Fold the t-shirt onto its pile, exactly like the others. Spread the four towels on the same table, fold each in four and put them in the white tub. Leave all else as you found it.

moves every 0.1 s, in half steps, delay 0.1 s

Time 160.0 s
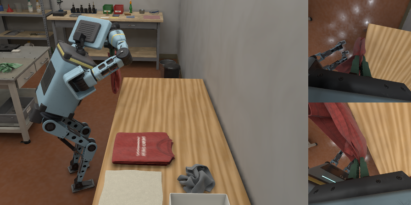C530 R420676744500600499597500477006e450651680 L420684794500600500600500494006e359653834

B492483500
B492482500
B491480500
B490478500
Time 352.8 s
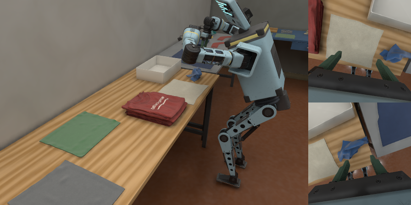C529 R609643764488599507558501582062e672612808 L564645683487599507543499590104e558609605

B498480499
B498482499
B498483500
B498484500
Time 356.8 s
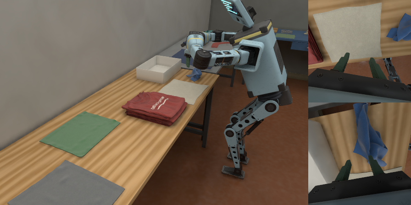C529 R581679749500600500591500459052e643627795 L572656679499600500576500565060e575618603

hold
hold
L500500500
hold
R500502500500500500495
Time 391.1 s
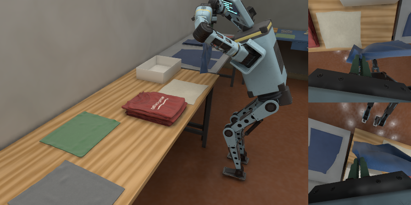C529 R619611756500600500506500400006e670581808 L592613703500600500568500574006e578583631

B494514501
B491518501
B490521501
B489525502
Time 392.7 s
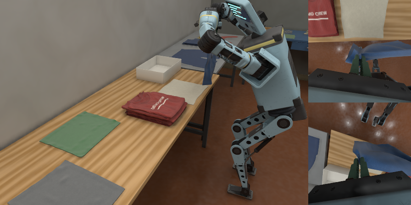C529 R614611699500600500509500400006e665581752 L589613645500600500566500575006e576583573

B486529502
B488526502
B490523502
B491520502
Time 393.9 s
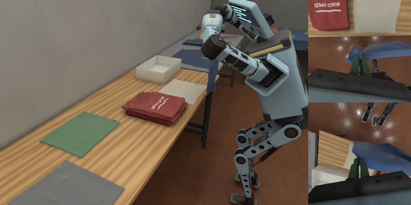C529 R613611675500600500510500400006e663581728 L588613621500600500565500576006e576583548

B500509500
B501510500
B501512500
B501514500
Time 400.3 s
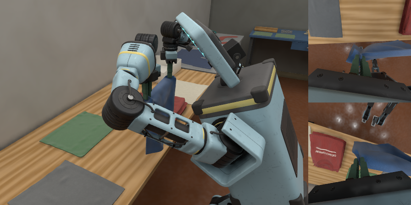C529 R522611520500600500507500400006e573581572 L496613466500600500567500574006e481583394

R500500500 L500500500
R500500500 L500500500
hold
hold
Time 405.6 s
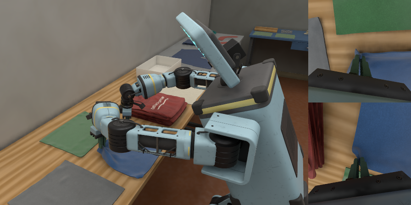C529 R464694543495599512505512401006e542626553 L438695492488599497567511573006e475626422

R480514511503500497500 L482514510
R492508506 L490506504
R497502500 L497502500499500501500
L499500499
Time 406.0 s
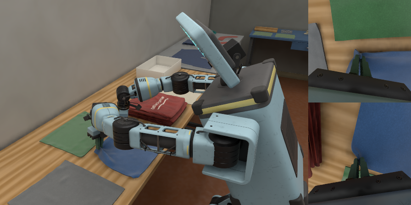C529 R460697545497599512506513401006e538630544 L434698493488599495567512573006e478629430

hold
hold
R499502501 L500504500501500499500
R499504501499502499500 L497510500504498493500
R497510503496502499500 L496518501504498487500
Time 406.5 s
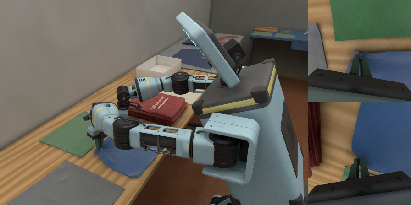C529 R460697545497599513506513401006e538630544 L434698493488599495567511573006e478629430

R497512503496500499500 L494522503506500486500
R499508504 L496518501506500489500
R499504504499500499500 L497510500504500493500
R499502501 L500504500
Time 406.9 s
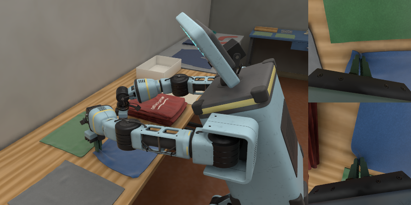C529 R460699546498600510505510401006e537632541 L433702494498600499567502574006e480633433

hold
hold
hold
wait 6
R500500511500500500520 L493504493500500500520
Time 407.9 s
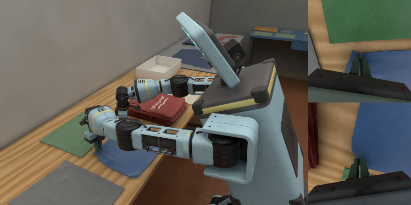C529 R460699546498600509506509401006e537632539 L433703494499600500568501574006e480633434

R499500518 L487504487
R499500513 L490502490
hold
hold
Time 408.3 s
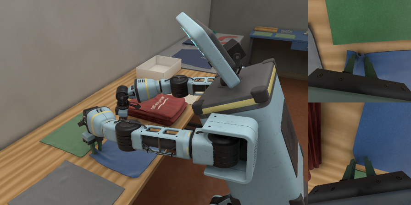C529 R459699548498600509505509401026e536632539 L432703492499600500568500574026e480634433

L500500500
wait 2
R500500511500500500522 L494500492500500500522
R500500520 L487500485
R499502513
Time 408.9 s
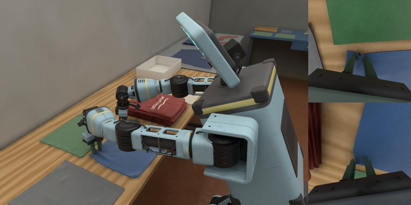C529 R460699549498600509506509401028e536632539 L431703491499600500568500574030e480634433

L497502497
R500500500
L500500500
hold
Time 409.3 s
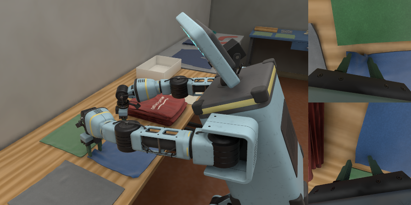C529 R459699551498600509506509401048e536633538 L430703490499600500568500574048e480634432

hold
R499500510500500500520 L493500493500500500520
R499500518 L487500487
hold
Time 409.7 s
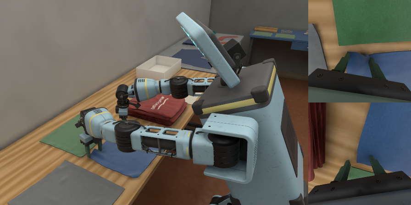C529 R459699553498600509505509401064e536633537 L429703489499600500568500574064e480634432

L497502497
R499500501
hold
hold
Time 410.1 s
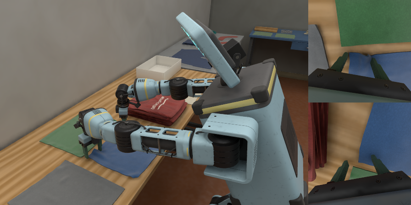C529 R459699554498600509506509401068e535633534 L428703488499600500568500574068e480634432

L500500500
hold
hold
R500486500496500499500 L499486499
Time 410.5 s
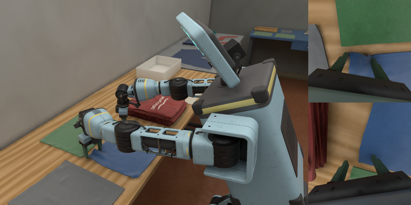C529 R459699554498600509505509401068e535633533 L428703488499600500568500574068e480634432

R501470501490500499500 L500470497499500499500
R503458503489498500500 L500458494
R504454504489496497500 L501456493
R507460504493494499500e510474538 L506464489500498500500
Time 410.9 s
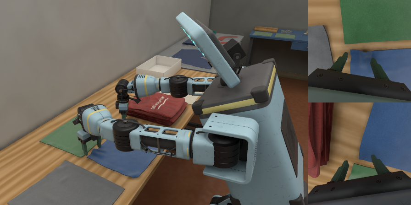C529 R460692554499600502507502400068e535631535 L428696487500600500568500574068e479631430

R510470496497492500500e522476572 L510474484
R516476498500492500500 L511480483499496499500
R516476496499492499500 L513478484
R521466496499490499500 L520472477500496500500e487476453
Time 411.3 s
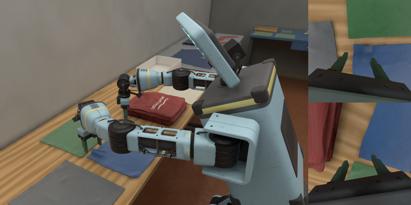C529 R462685554499600501513501401068e539625546 L430690484500600499566501575068e476627423

R532458490500488500500 L531466463500494500500
R538452490500484500500 L538460456501494499500
R540452491499480499500 L538458459501496499500
R537456494499478499500 L535458462499496499500
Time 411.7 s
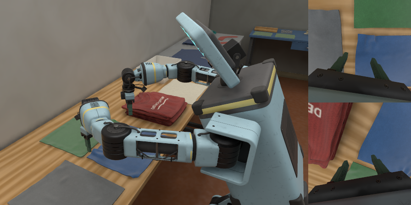C529 R469676552499600501523501403068e545619558 L437682476500600500563500578068e473622410

R534458497500478500500 L535460464499496499500
R534462500500478500500 L534462466
R531466503499478499500 L534466469501498499500e503478455
R525474503499482499500 L528472474
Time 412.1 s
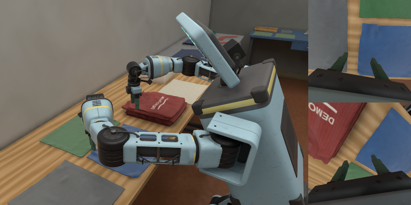C529 R477667551499600501540501408068e552614566 L444674468500600500561501579068e472618397

R518480501500488500500 L518480481499498499500
R511490500500492500500 L511490489499498499500
L506496497
R501500501499500499500
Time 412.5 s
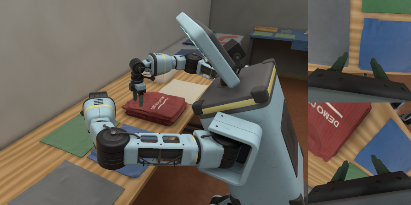C529 R481663552499600501548501412068e556611570 L448670465500600500560500580068e473615391

hold
R500500500500500500485 L500500500500500500485
R496502499500498500500 L499502501500504500500
R491506497500494500500 L496504504500512500500
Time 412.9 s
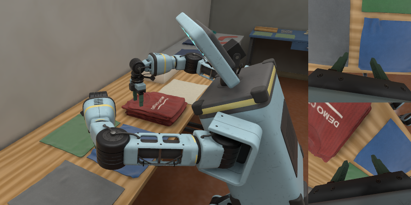C529 R481663552500600500548500412061e556611570 L448670465500600500560500580059e473615391

R487514496500490500500 L492508509500522500500
R486518494500486500500 L490512510500528500500
R483520494500484500500 L489514511500532500500
R482522493500484500500 L485516513500536500500
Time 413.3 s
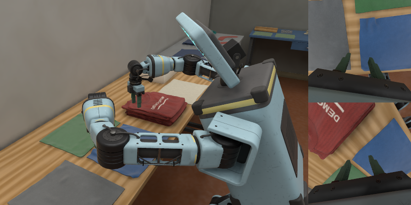C529 R478666551500600500555500417053e554613568 L446672467500600500573500568053e472616393

R482524493500482500500 L483518514500538500500
R482526496500482500500 L486520514500538500500
R482526496500482500500 L486520514501538501500
R483526494500482500500 L483522514501538501500e499504521
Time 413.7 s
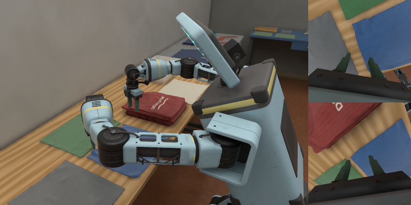C529 R474672549500600500566500425053e550616564 L443676470500600500590500544053e472619398

R482528493500482500500 L483522514499536501500
R482528496500482500500 L482522516499536501500
R484530496500482500500 L483526514500538500500
R484530496501484501500 L482524516500538500500
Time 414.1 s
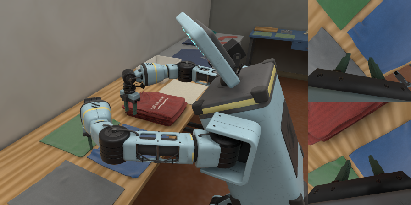C529 R470678548501600499576499435053e546620559 L439681473500600499599500516053e472621403

R484530496501486501500 L482526516500538500500
R486532497500486500500 L480528517501538501500
R486536497500486500500 L479530516501536501500
R486536497500486500500 L479532519500536500500
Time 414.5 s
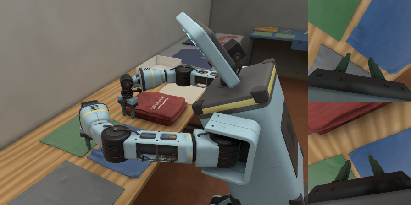C529 R466685548500600500583500444053e543624555 L435687477500600500599500487053e473624409

R487534499500486500500 L477530517499536501500
R487530499500488500500 L482530516499534501500
R490526499501490501500 L485526513501526501500
R493520499501492501500 L489520509501520501500
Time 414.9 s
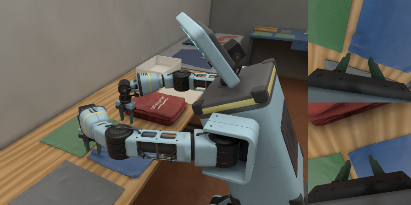C529 R463692547501600500588499452053e540628548 L431694480500600499592500462053e474628417

R496510499 L493510504500512500500
R499504499
L499500501
hold
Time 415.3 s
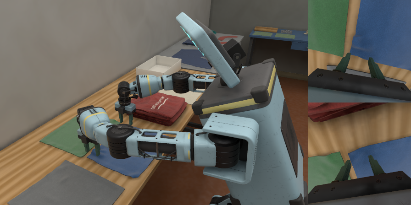C529 R463695547500600500589500455053e539630546 L429696481500600500589500455053e475630420

hold
R501506501 L501504499
R501514504 L501512499
R501522504 L501524499e501504501
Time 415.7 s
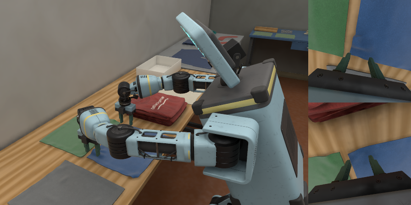C529 R463695547500600500589500455053e539630546 L430697481500600500589500455053e475630420

R503530506 L503532500
R503530506 L501528499501500501500
R503522503 L503522497
R501510501 L501512499
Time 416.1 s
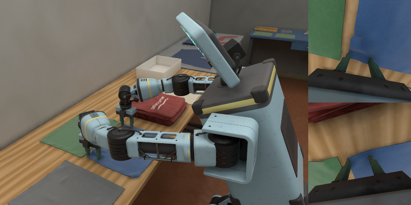C529 R463702548500600500589500455053e539633546 L430703481500600500589500455053e475632420

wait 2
R500502500
L500502500
R500504500 L500504500
L497504497
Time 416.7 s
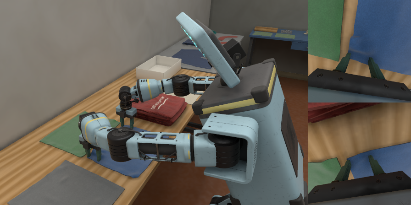C529 R464702548500600500589500455053e539634546 L430704481500600500589501455053e475633419

R500504500 L494506492
L493506487
L493504484
R500506500 L496506487
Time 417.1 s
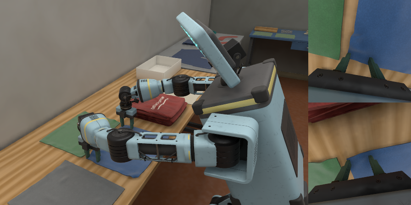C529 R464702548500600500589500455053e539634545 L429704479500600501589501455053e475633419

L497506494
hold
hold
R501504499500500500490 L500506497499500501490
R506506497500500500490 L504506496499500501490
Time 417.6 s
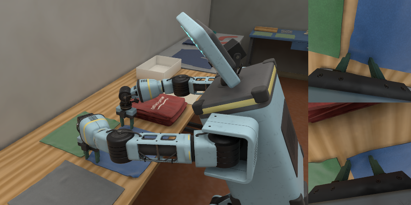C529 R464702548500600500589500455053e539634545 L429704478500600501589500455053e475634418

R510506496500500500494 L508506494500500500490
L507506496
hold
hold
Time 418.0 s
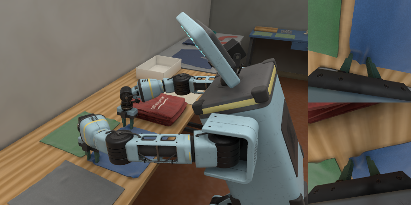C529 R465702548500600500589500455039e541634548 L430704477499600500590501455039e475633416

hold
hold
R503506500499500499490 L501506499499500499490
R508506497499500499490 L507506496499500499490
R510506496500500500490 L511506494500502500495
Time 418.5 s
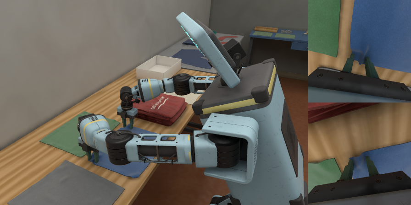C529 R465702548500600500589500455030e541634548 L430704477500600500590500456029e475633416

R507506499
L504506499500500500500
hold
hold
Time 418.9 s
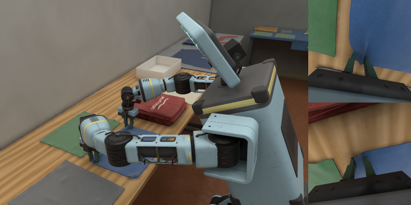C529 R466702547500600500589500455026e542633551 L431704476499600500589501455026e474633413

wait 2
R503506500500500500490 L501508499500500500490
R506506497 L506508497500500500490
R508506497 L510506496
R506506497500500500497 L507508496499500499497
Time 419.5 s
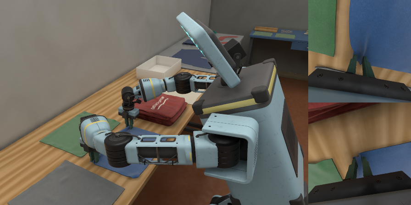C529 R467702547499600500589500455016e543633552 L432704476499600501589501455017e474633413

hold
hold
hold
hold
R503506500500500497493 L501508499500500500493
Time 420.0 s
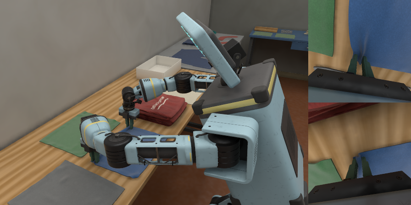C529 R467702546499600500589501455014e543633553 L433704476499600500589501455015e474633412

R504506499500500497493 L504508499500500500493
R506508497500500500494 L506508497
R504508499500500500494
R503506500500500500495
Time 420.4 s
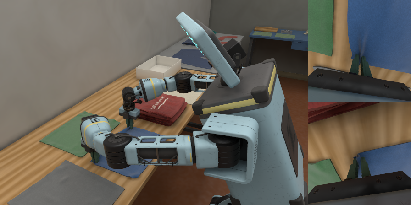C529 R468702546499600500589500455010e544633554 L433704475499600501589501455007e474633411

R503506500500500500495
R501508501499500499495
hold
R501508501501500499500
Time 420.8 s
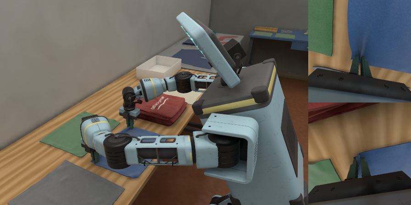C529 R468702546500600499589500455010e544633554 L433704475499600501589501455007e474633411

hold
hold
R504496499 L504498499
R506486497 L507486499
